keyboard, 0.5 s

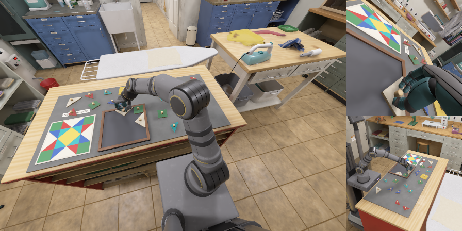R -288 533 422, -7 100 -3, -97 -6 25, 21, tips 13 23 104, 18 57 106, 3 56 105. Base. Head -14 54. Camera 574, 0 81 58, 100 0 0

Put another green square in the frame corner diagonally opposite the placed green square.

> d2 r23 w13 e4
